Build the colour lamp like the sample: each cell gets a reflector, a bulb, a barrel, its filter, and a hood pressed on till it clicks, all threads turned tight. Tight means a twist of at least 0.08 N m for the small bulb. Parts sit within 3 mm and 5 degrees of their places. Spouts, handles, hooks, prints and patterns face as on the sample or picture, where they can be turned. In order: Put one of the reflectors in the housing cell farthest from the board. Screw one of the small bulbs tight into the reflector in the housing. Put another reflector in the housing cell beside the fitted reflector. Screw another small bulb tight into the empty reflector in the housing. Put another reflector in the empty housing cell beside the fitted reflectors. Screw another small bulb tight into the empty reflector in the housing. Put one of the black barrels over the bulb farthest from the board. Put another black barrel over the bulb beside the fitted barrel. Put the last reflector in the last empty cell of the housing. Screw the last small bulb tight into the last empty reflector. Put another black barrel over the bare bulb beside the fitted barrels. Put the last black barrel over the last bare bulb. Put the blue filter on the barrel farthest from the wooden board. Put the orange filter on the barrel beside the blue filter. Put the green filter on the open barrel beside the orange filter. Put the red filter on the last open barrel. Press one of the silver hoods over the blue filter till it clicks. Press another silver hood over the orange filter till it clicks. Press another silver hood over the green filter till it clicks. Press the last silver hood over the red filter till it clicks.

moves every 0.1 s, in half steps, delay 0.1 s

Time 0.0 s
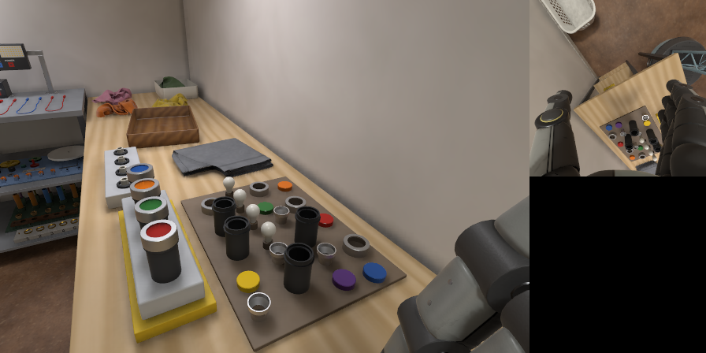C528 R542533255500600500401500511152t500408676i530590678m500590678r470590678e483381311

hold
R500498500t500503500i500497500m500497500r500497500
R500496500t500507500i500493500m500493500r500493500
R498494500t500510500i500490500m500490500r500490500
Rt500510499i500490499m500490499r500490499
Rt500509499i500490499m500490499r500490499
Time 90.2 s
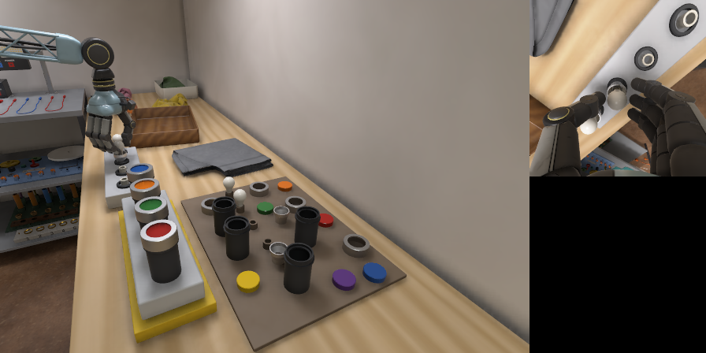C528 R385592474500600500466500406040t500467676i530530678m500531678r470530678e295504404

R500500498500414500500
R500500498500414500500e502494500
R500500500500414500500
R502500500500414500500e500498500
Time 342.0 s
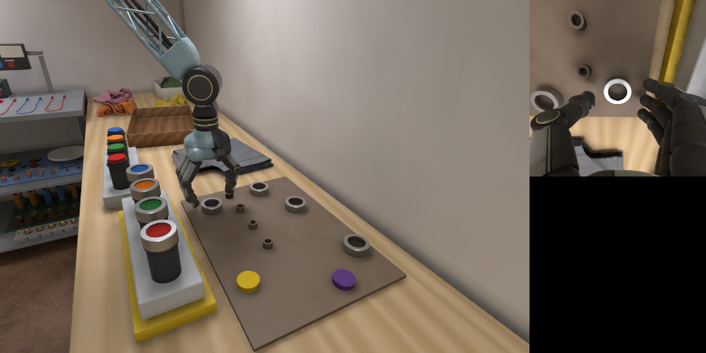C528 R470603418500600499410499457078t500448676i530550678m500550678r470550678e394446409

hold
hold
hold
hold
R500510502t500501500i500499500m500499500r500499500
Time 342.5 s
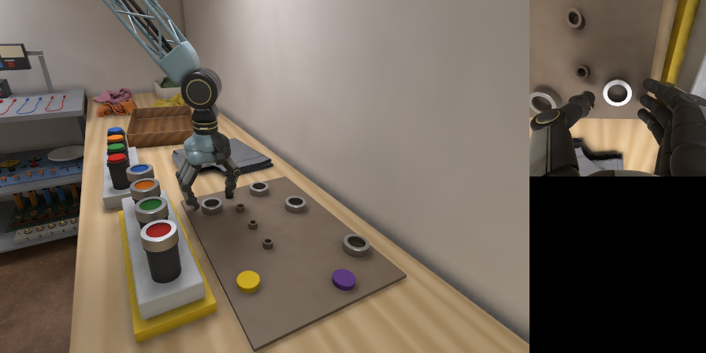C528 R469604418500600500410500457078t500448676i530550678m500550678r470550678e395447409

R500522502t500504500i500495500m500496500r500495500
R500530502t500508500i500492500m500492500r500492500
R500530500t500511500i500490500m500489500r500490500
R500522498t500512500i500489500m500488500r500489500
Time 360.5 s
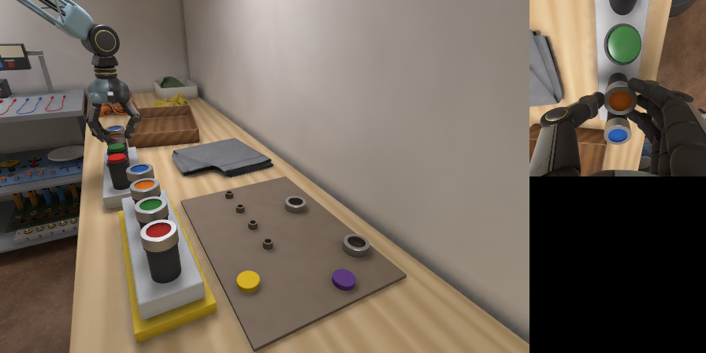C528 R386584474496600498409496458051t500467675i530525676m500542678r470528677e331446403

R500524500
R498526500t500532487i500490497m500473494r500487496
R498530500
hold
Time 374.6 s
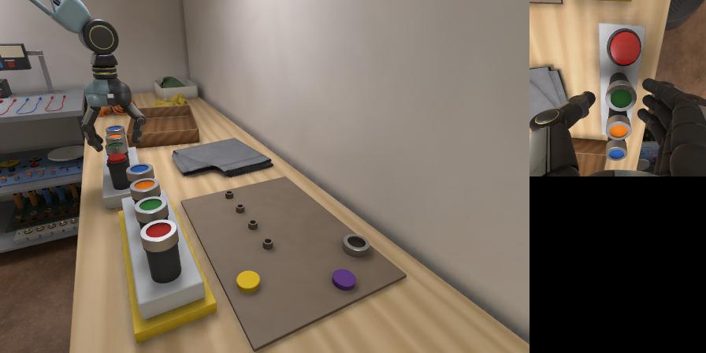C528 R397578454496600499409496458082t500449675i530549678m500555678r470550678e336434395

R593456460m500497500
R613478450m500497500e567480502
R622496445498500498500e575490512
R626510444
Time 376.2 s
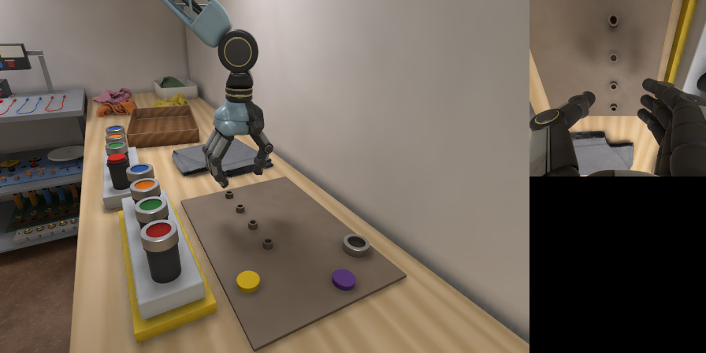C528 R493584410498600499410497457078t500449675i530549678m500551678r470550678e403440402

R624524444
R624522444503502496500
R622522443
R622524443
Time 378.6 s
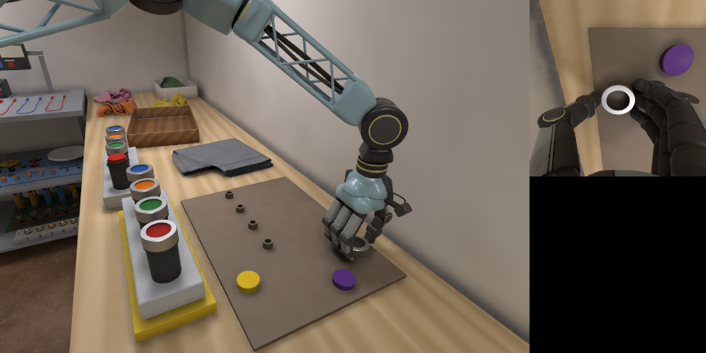C528 R559611380500600500409500458054t500461676i530533678m500539679r470534678e461480387

Rt500519495i500495498m500489497r500495498
Rt500532490i500490497m500483496r500490496
Rt500534488i500487496m500479495r500487496
Rt500533488i500488497m500472494r500485496
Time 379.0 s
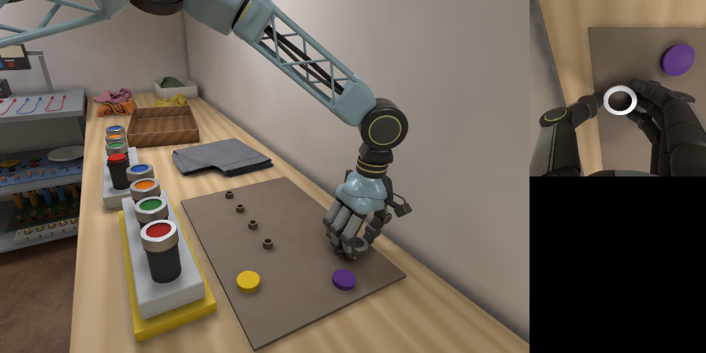C528 R559611380500600500409500458052t500466675i530526676m500541678r470528677e461480387

R498500500m500470493
R496488501
R491474502
R476450508
R457432514
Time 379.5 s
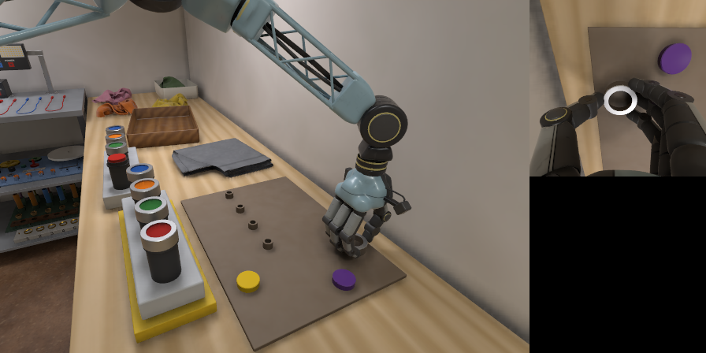C528 R558609380500600500409500458051t500466675i530526676m500541678r470528677e460479387

R426424527
R402428537e418412528
R385436542e407412528
R379442541e402418525
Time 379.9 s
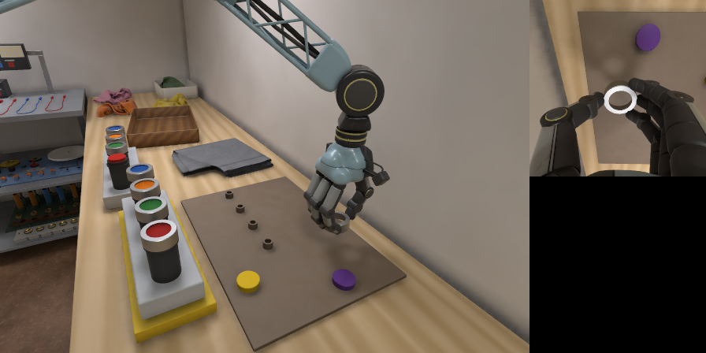C528 R545595385501600500409501458051t500466675i530526676m500541678r470526677e447463392

R376452542497498504500e400428522
R374458544
R374462546
R372464546
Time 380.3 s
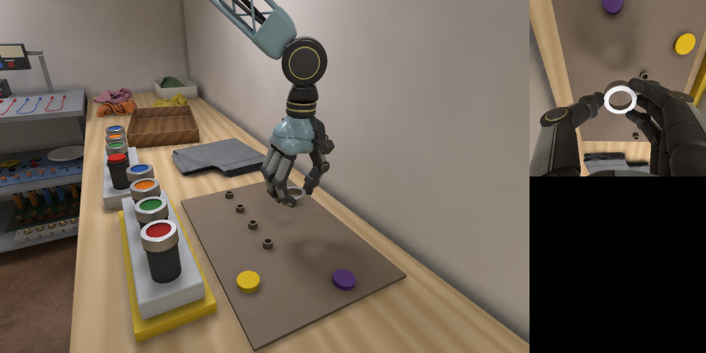C528 R520585394500600500409500458051t500466675i530526676m500541678r470526677e427447396

R372466546
R372470546499500504500i500488496r500491497
R372472546
R372474546
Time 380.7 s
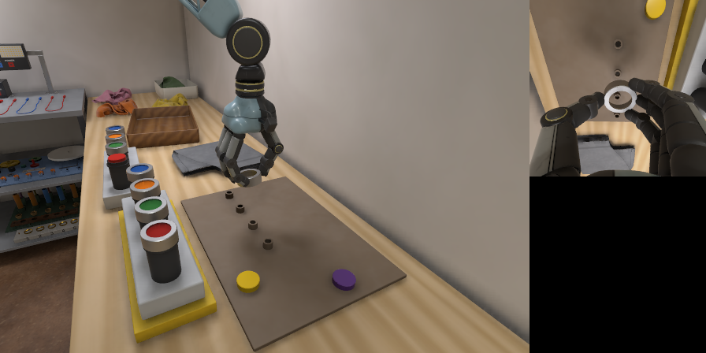C528 R494578403499600500409499458051t500467675i530526676m500541679r470525676e405435397

R371474547
R369474547
R372476546497500504500e402466478
R372478546
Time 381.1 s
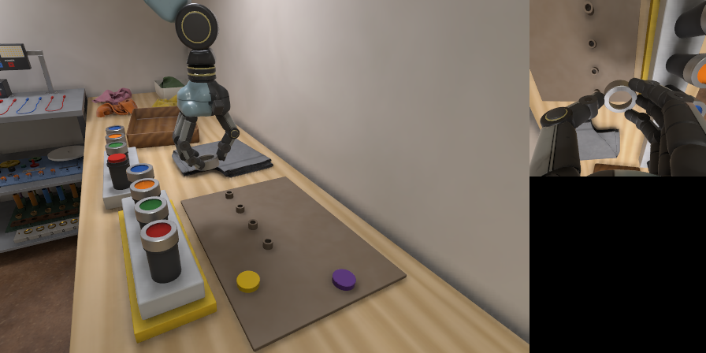C528 R467572412499600500409499458051t500467675i530526676m500541679r470524676e383427395

R372480546
R370482545
R370486545
R372492546500500502500
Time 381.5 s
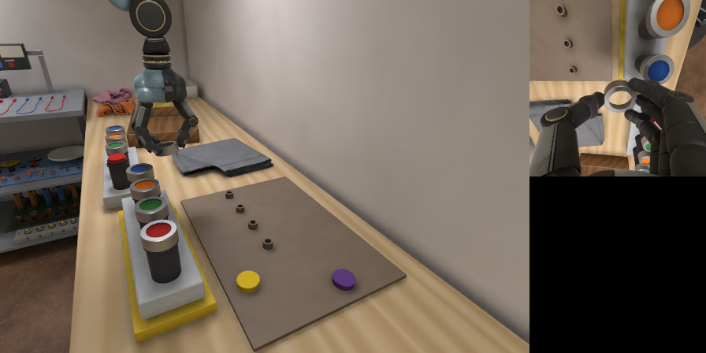C528 R441568422498600499409498458051t500467675i530526676m500541679r470524676e363421389

R374502546
R378512543
R398528534
R424538527
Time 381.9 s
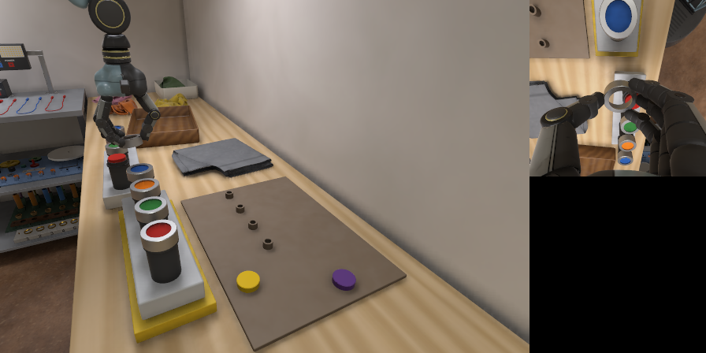C528 R415568431498600499409498458051t500467675i530526676m500541679r470524676e346420385

R457540514499500504500
R480532509
R498518502e512504510
hold
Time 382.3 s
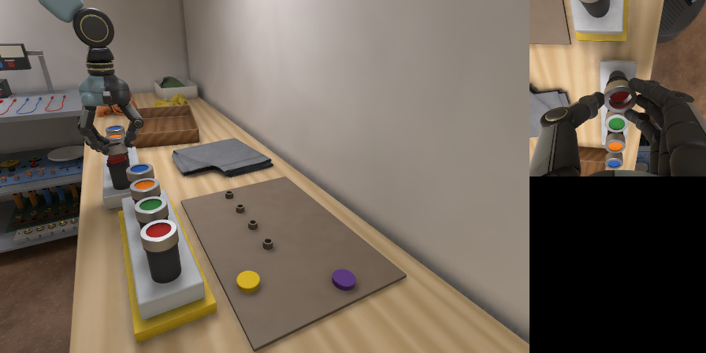C528 R404576435497600498409496458051t500467675i530526676m500541679r470524676e340424387

Rt500531489m500469492r500492499
hold
hold
R500500500
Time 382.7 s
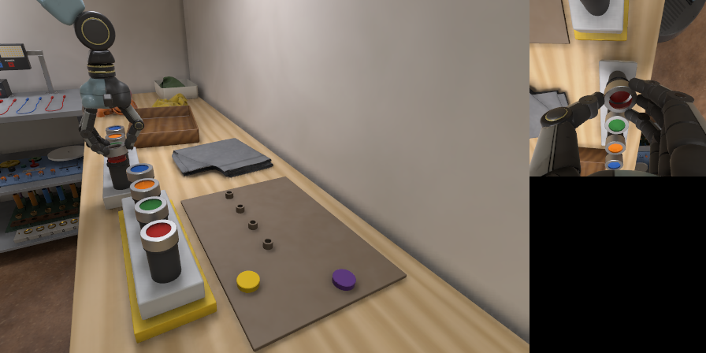C528 R404577435496600498409496458051t500467675i530526676m500541679r470524676e342424388

hold
hold
R502498500507500505500
R502498500514500513500
R507498497515500517500
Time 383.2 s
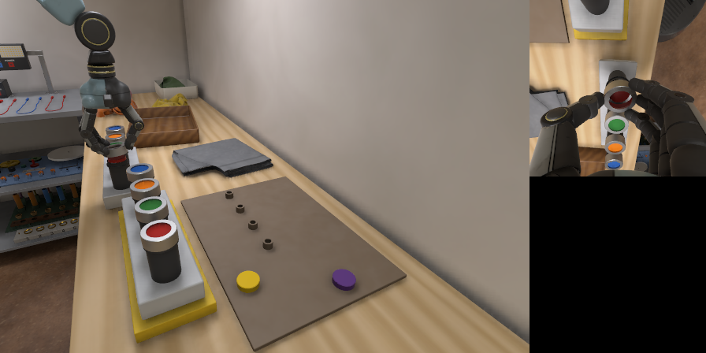C528 R403577435495600500410496458051t500467675i530526676m500541679r470524677e343423387

R506496499515500517500
R502498500510500510500
hold
hold
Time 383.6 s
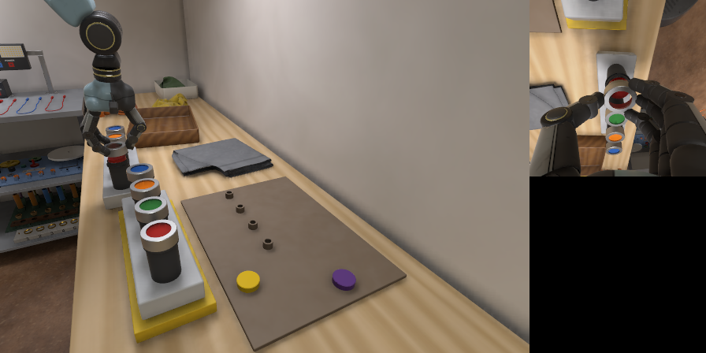C528 R404576435485598510410491457051t500467675i530526676m500541679r470524677e354419385

hold
hold
hold
hold
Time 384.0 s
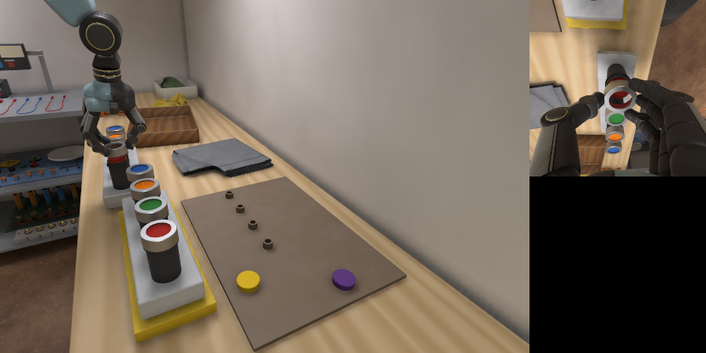C528 R404576435485598510410491457051t500467675i530526676m500541679r470524677e355419385

R500508500500500502500
R500516500
R500520500
R500520500
R500516498
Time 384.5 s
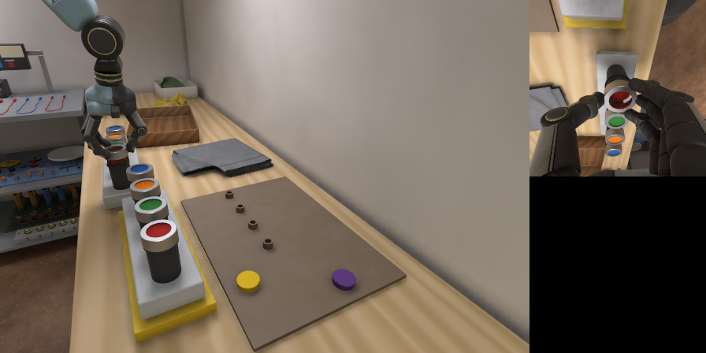C528 R404579435484598510410490457051t500467675i530526676m500541679r470524677e356420387

R500514500
R500512500
R500510500
hold
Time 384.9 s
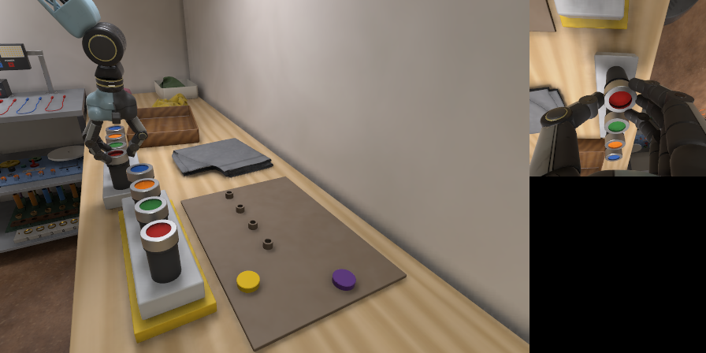C528 R404582435484598510410490457051t500467675i530526676m500541679r470524677e356422389

hold
hold
R500504500
R500510500
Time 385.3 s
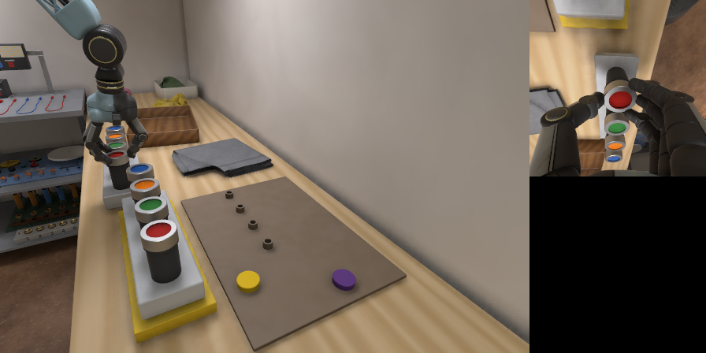C528 R404583435484598510410490457051t500467675i530526676m500541679r470524677e356422390

R500512500
R500516500
R500520500
R500524500t500532487i500489497m500474494r500490496
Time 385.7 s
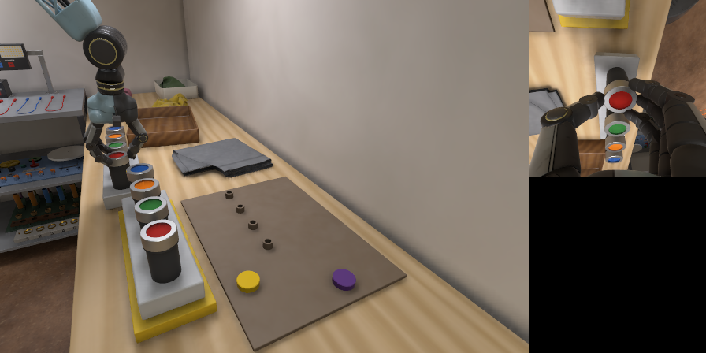C528 R404584435484598510410490457051t500467675i530526676m500541679r470524677e357423391

R500526500500500500500
R498530500
R498530500
hold
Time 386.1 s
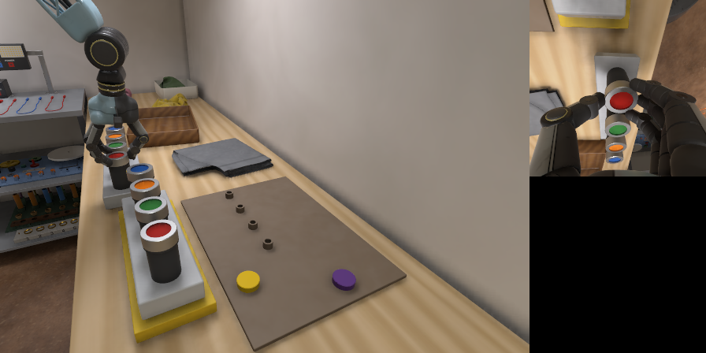C528 R404584435484598510410489457051t500468673i530527675m500543678r470526676e358423391

hold
R496518497t500515496i500493499m500485498r500494499
R496510497t500499500i500499500m500499500r500499500
R496508497i500501500m500501500r500501500
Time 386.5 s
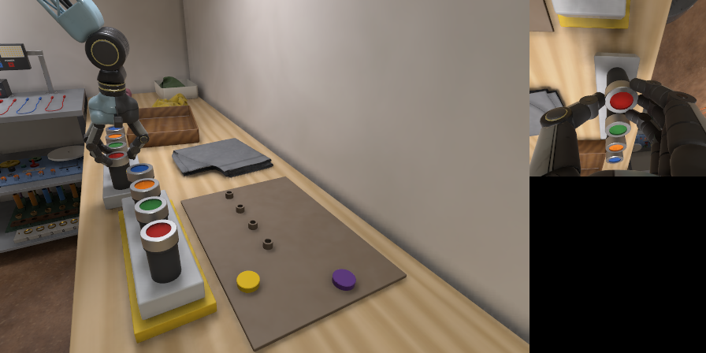C528 R404584435483598510410489457052t500468674i530528675m500543679r470526676e358423391

hold
Rt500501500i500501500m500501500r500501500
Rt500501500i500501500m500501500r500502500
Rt500496500i500505500m500505500r500506501
Rt500489501i500514501m500508499r500517502
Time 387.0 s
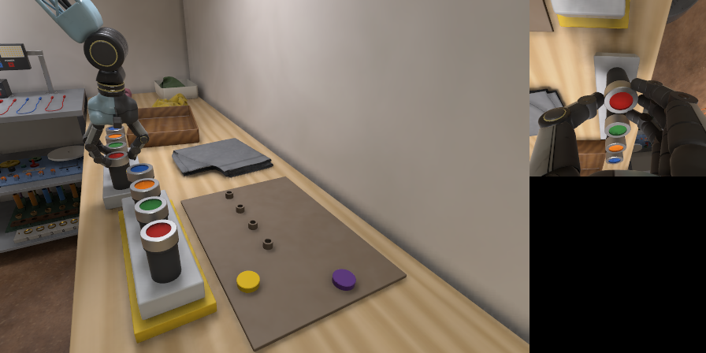C528 R404584435484598510410490457056t500466674i530530675m500545679r470527675e357423391

Rt500482502i500521502m500510500r500524503
Rt500485502i500515502
Rt500492501i500507501m500503500r500508501
R500498500
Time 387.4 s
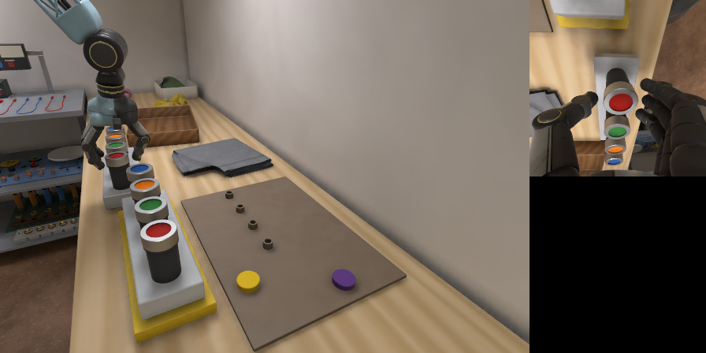C528 R404585435484598510410490457079t500451676i530548677m500554678r470549678e357424391

R500492500m500498499r500499500
R500482500m500498500r500499500
R500462498m500497500
R499444496m500497500
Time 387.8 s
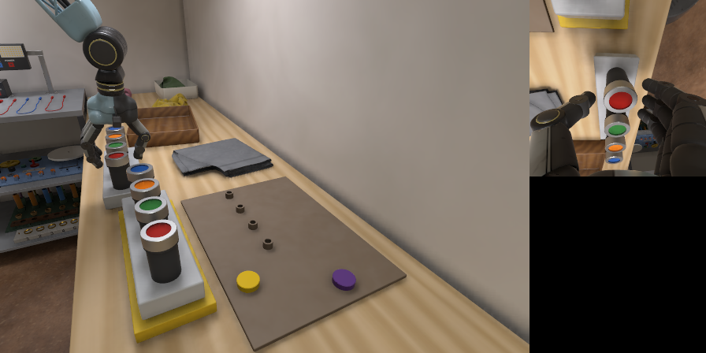C528 R404583435484598510410490457081t500449676i530549678m500553678r470550678e357422390

R498426489m500497500
R495416483m500497500
R495410475
R493412470
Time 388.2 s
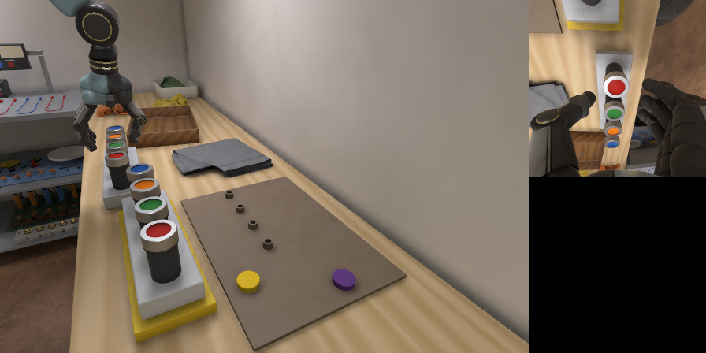C528 R403569433484598510410490457077t500449676i530549678m500550678r470550678e354414379

R494424468
R495440473
R496460479
R498476487
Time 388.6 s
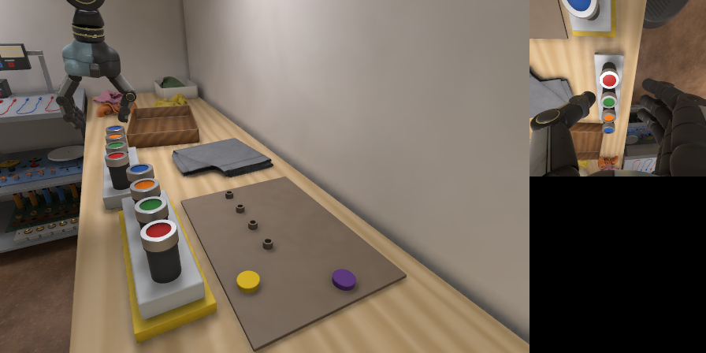C528 R402553427484598511410490457076t500449676i530549678m500549678r470550678e353404363

R499490496
R500498500
hold
hold
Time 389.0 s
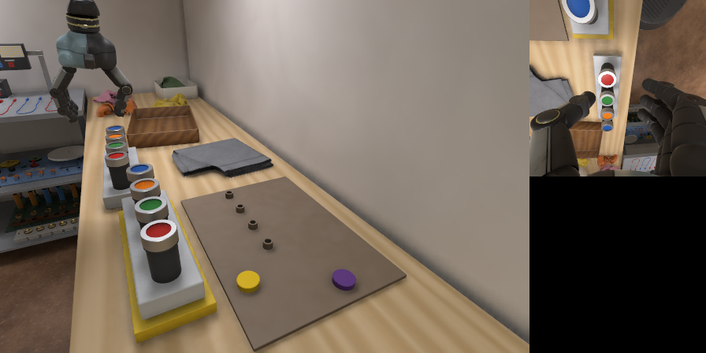C528 R402550426484598510410490457076t500449676i530549678m500549678r470550678e354402359

hold
hold
hold
hold
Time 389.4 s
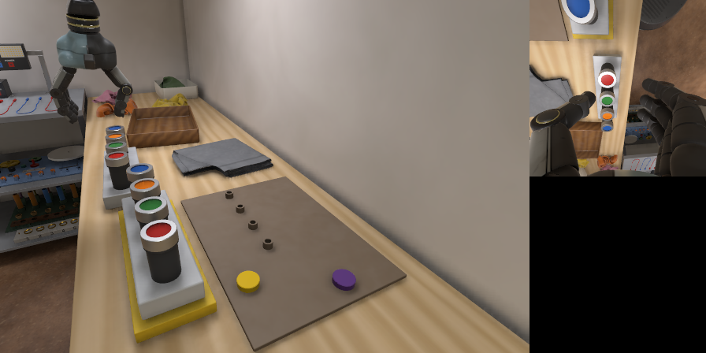C528 R402550426484598510410490457076t500449676i530549678m500549678r470550678e353402359

hold
hold
hold
hold
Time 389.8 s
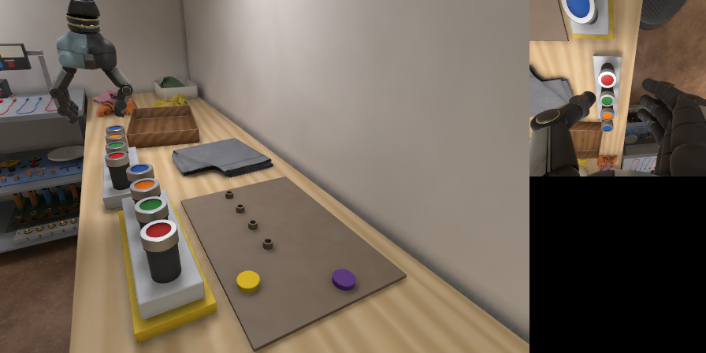C528 R402550426484598510410490457076t500449676i530549678m500549678r470550678e353402359

done
